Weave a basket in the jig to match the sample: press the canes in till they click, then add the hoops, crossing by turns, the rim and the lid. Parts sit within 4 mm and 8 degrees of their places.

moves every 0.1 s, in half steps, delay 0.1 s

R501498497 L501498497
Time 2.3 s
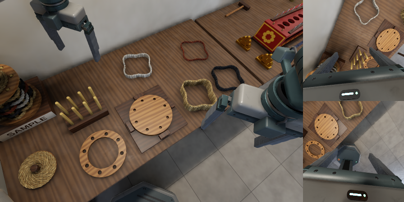C563 R553602281500600500594500467128e633548257 L440610353500600500594500467128e379554294

B501498502
B503492508
B507483517
B511474527
B515466535
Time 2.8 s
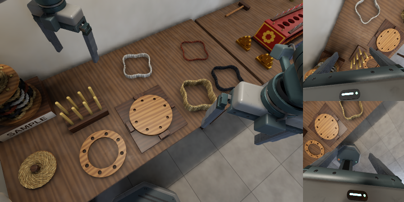C563 R553601283500600500595499470128e634548259 L438611351501600500595499470128e380554291

B518459543
B522453550
B525447556
B527443561
B529439566
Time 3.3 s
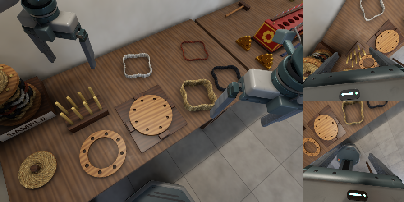C563 R561601293500600500599500487128e644548282 L436610341500600500599500486128e388554274

L503496497 B531436569
B532433571
B532433572
B532433572
B531435570
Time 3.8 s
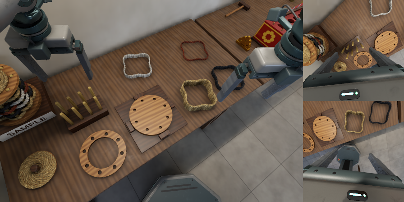C563 R569601311500600500599500511128e651548320 L436610326500600500599500511128e405554249

B530437567
B528441564
B526445559
B523450553
B519456546
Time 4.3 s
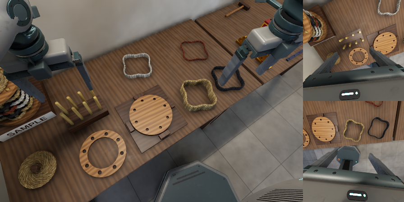C563 R571601328500600500594500534128e649548356 L439610312500600500594500534128e426554230

B516464539
B512472530
B509480522
B505488513
hold
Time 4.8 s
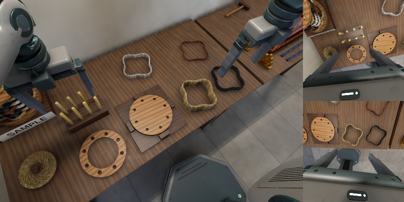C563 R571601336500600500590500544128e644548376 L441610306500600500590500544128e440554221

hold
hold
hold
R504500501
hold
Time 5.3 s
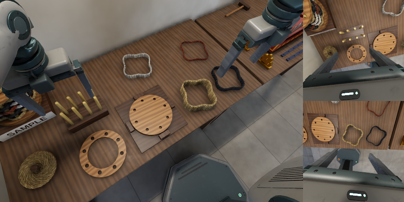C563 R571601336500600500589500545128e644548377 L441610305501600500590500545128e441554221

hold
hold
hold
L513520519500490500474
L522542539500480500460
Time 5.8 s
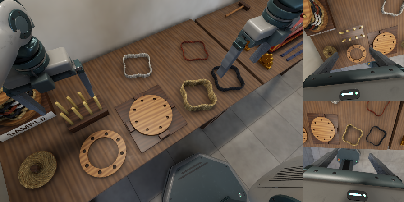C563 R571602336500600500589500545128e644548377 L441610305500600500589500545128e441554221

L533564558500470500460
L534572567500466500460
L536574566501466502465
L534572562501468502468e507508568
L531560553503472501500
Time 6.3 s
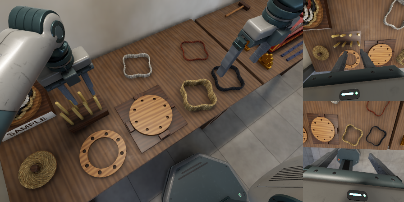C563 R571602337500600500589500545128e644548377 L447625318500600499577500563038e441556232

L525546542502478499500
L516528526502486499500
hold
hold
hold
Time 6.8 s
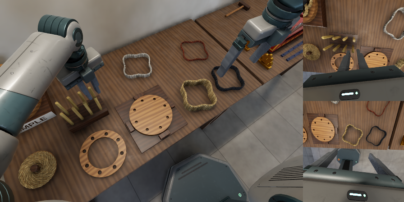C563 R571602336500600500589500545128e644548377 L450633325500600500569500573026e442558241

hold
hold
L504496499
L506494498
hold
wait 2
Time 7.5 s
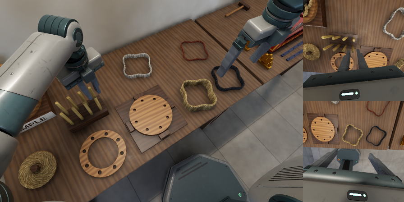C563 R571602336500600500589500545128e644548377 L451633325500600500569500572026e442558240

L502524495
L502550493
L501566491
L501558496
L503536497
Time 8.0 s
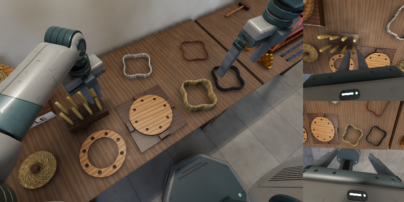C563 R571602336500600500589500545128e644548377 L450641324500600500569500572026e441561240

hold
hold
L502498499500500500474
hold
hold
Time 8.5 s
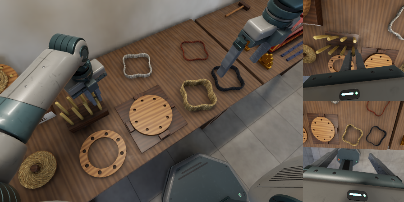C563 R571602336500600500589500545128e644548377 L451644324500600500569500572011e441563240

hold
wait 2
L504474499
L504450499
L504428499e506470504
L510426499e507464502
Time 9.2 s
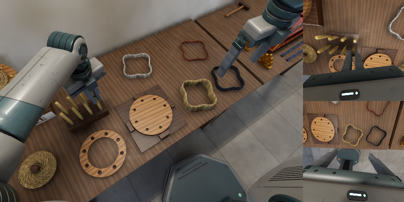C563 R571602336500600500589500545128e644548377 L450641324501600500569500572011e441562240

L543438496
L580456493
L614476488
L627488488
L633498486
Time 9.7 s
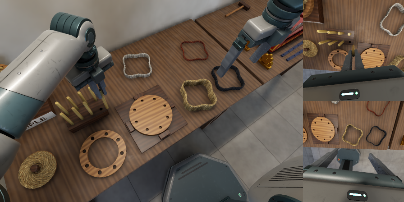C563 R571602336500600500589500545128e644548377 L461630323500600500569500572011e442556240

L633504486e514480542
L633508486
L633508486
L633508486
L633510486
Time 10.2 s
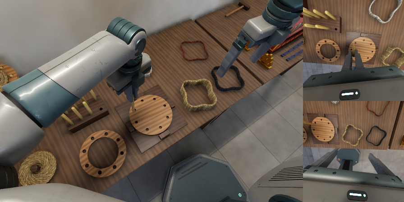C563 R571602336500600500589500545128e644548377 L489630321500600500569500573011e445552248

L633510486
L629510487e540482584
L614510488
L592510489
L557506493
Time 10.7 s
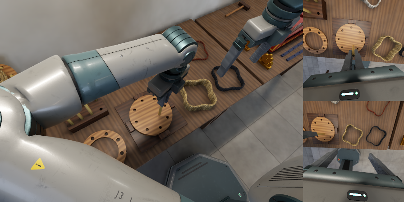C563 R571602336500600500589500545128e644548377 L516633318500600500569500572011e452548265

L528502495
hold
hold
hold
hold
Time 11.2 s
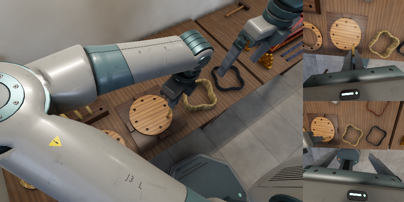C563 R571602336500600500589500545128e644548377 L523634317500600500569500572011e455547270

hold
L502508499
L502518499501500502500
L502524499
L502524499
L502524499
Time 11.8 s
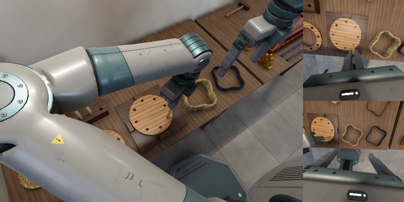C563 R571602336500600500589500545128e644548377 L523636317500600500569500573011e455549271

L504528499
L502532499
L502534499
L501526497
hold
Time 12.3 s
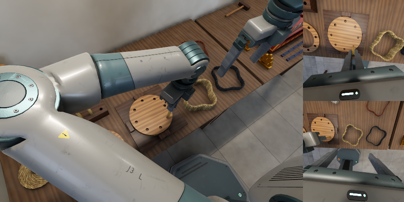C563 R571601336500600500589500545128e644548377 L523642317500600500569500572011e455552273

hold
hold
hold
L502504499
L502496499499500498515
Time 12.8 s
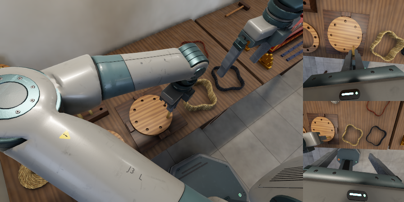C563 R571602336500600500589500545128e644548377 L523643317499600500569500573011e455553273

L502494499
hold
hold
L503490497
L501458497e506470494
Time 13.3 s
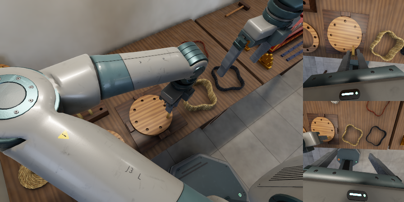C563 R571601336500600500589500545128e644548377 L523642318500600500569500572026e455553272

L496424499
L463418509
L427440515
L395470522
L380486525
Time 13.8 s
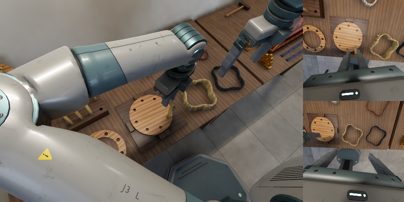C563 R571601336500600500589500545128e644548377 L516630319500600500569500572026e453546266

L378496526
L378498526
L380500525e482518460
L380502525
L378504526
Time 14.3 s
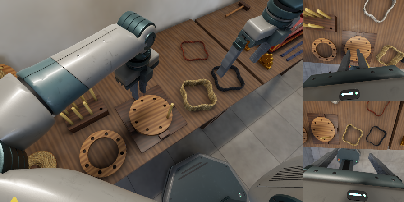C563 R571602336500600500589500545128e644548377 L489629325501600500569499572026e447552253

L378504526
L378506526
L380506527e496516501
L382506526e498514507
L384506526e500514513
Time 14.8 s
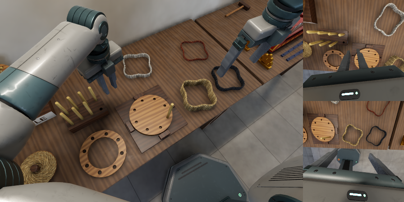C563 R571601336500600500589500545128e644548377 L463631331501600500569499572026e444556248

L398508523e501514516
L417506518
L451504511
hold
hold
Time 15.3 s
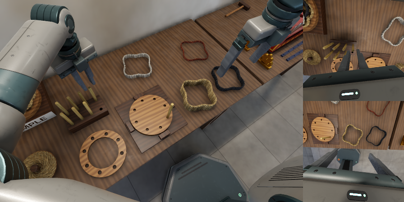C563 R571602336500600500589500545128e644548377 L444633334501600500569499572026e444558249

hold
hold
hold
L503524501
L503548501
L502562499
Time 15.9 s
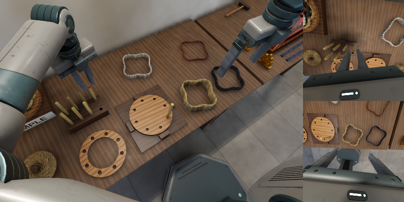C563 R571602336500600500589500545128e644548377 L444633335500600500569500572026e444558249

L502556499
L502534499501500502500
L504516499
hold
L504498499500500500474
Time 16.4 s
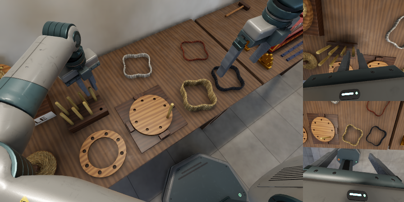C563 R571602336500600500589500545128e644548377 L444644335500600500569500572026e443563250

hold
hold
hold
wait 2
L504474499
L504450499e505476502
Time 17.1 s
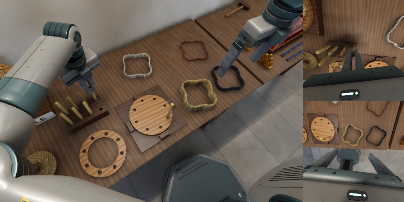C563 R571602336500600500589500545128e644548377 L444644335500600500569500572011e443564250

L502428499e507464502
L510426499
L546438497
L587456495
L621476494
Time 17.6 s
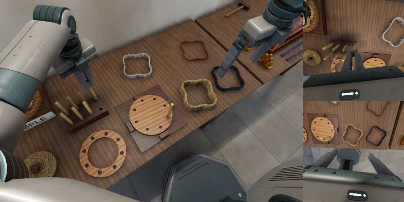C563 R571601336500600500589500545128e644548377 L445632335500600500569500573011e444557249

L635488493
L639500492e514486533
L639504492e518480538
L639508492
L639508492
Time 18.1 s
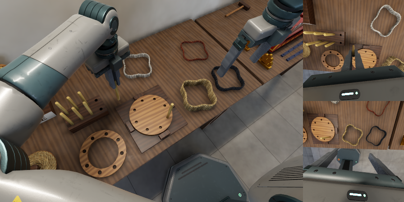C563 R571602336500600500589500545128e644548377 L472630334499600500569501572011e446553253

L642510493
L639510492
L640510494e538486574
L635512493e543484576
L620510492
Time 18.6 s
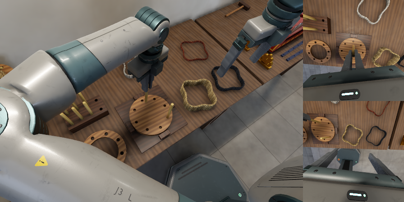C563 R571602336500600500589500545128e644548377 L502632333499600500569501573011e452550265

L597510494
L562504495
hold
hold
hold
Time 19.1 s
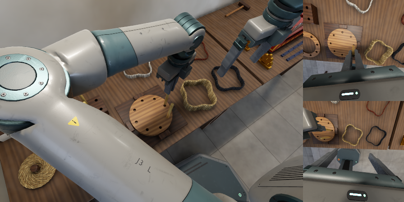C563 R571602337500600500589500545128e644548377 L520634332499600500569500572011e459548277

hold
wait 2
L501500497
L499500498
hold
hold
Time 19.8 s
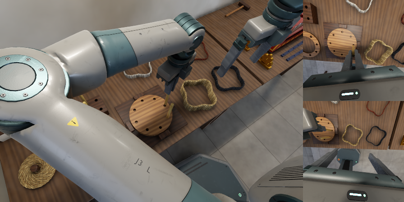C563 R571602336500600500589500545128e644548377 L520634332500600500569500572011e459548276

hold
L502508499
L504516499
L504524499
L502524499
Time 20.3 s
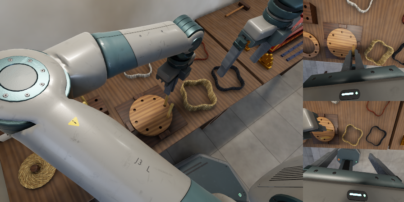C563 R571602336500600500589500545128e644548377 L520636332500600500569500573011e459549277

L502524499
L502528499
L501532497
L501536497
L502526499
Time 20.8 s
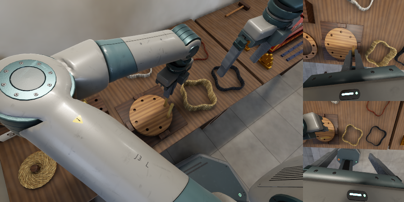C563 R571601336500600500589500545128e644548377 L520642332500600500569500572011e458553278

L502524499
hold
hold
hold
L501506497
L501500497500500500515
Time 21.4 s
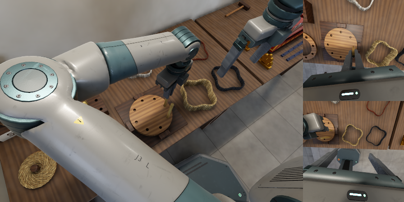C563 R571602336500600500589500545128e644548377 L520643332500600500569500572011e458554279

L502498499
hold
hold
L503488497
L501454497e504474494
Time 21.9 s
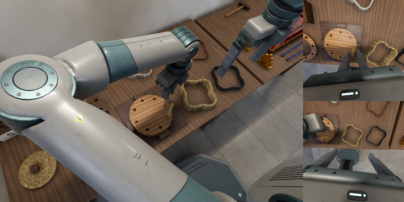C563 R571602337500600500589500545128e644548377 L520643332500600500569500572026e458554279

L495422498e502454480
L457416492
L416438483
L378468477
L362486476
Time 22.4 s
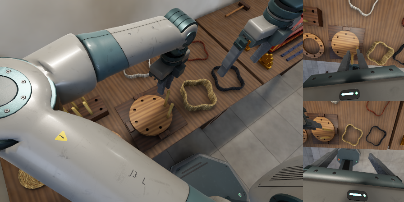C563 R572601336500600500589500545128e644548377 L512630331500600500569500572026e456548271

L360496475e454522410
L360500475e462520416
L362502476
L362504476
L362504474
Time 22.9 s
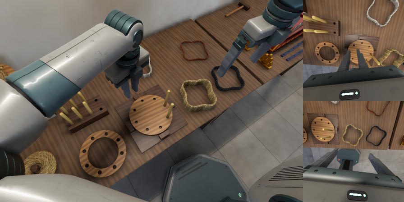C563 R571602336500600500589500545128e644548377 L482630326500600500569500572026e446552251

L362506476
L362508476e485522452
L367508476e489516457
L381508480
L403506483
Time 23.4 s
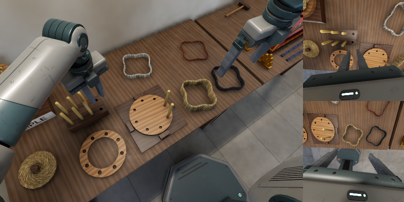C563 R571602336500600500589500545128e644548377 L452632320501600500569500572026e441558237

L441504489
hold
L495496498
L502496499
hold
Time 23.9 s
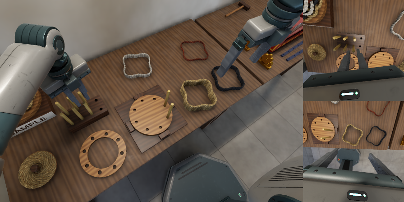C563 R571602336500600500589500545128e644548377 L441633319500600500569500572026e440560233

hold
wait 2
L504496501
hold
hold
L504498499
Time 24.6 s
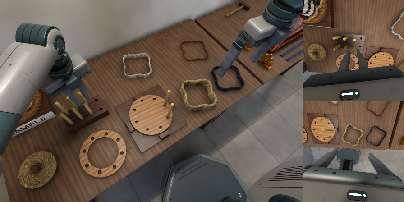C563 R571602336500600500589500545128e644548377 L442633319500600500569500572026e441560233

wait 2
L504524499
L503548497
L503564497
L504556499
L504536499
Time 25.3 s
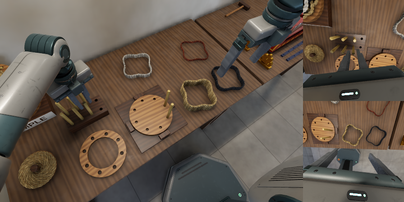C563 R571602336500600500589500545128e644548377 L442641318500600500569500572026e440562234

hold
hold
L502498499500500500474
hold
hold
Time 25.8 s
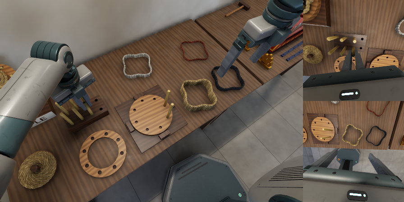C563 R571601336500600500589500545128e644548377 L442644318500600500569500572011e440564234

hold
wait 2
L504474499e503486508
L504450499e504476505
L504428499
L509424497
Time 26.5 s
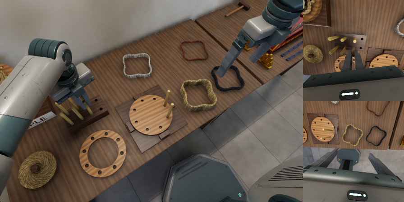C563 R571602336500600500589500545128e644548377 L442641319500600500569500572011e440563234

L542438492
L582456486
L615478479e504484505
L629490476e505482509
L633500475
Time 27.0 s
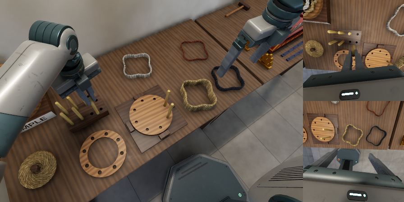C563 R571602336500600500589500545128e644548377 L452630317499600500569500572011e441558232

L634502477
L635506474
L636508476
L636510476e515480554
L636512476
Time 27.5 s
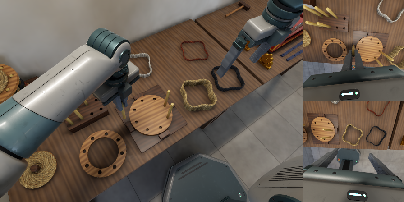C563 R571602336500600500589500545128e644548377 L480631312499600500569501572011e442555237

L633512475
L631512476
L615512479
L595510482
L560506490
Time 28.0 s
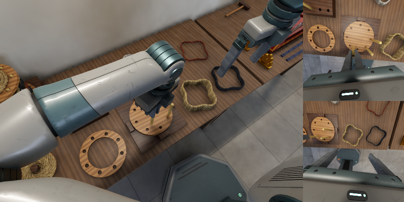C563 R571602336500600500589500545128e644548377 L507633307499600500569501572011e446550251

L530502494
L509500497
hold
hold
L502508499
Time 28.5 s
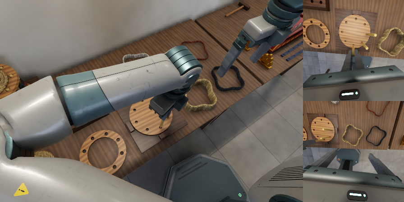C563 R571602336500600500589500545128e644548377 L515634306500600500569500572011e448550257

L502516499
L502524499
L502524499
L502526499
L502528499e501512510
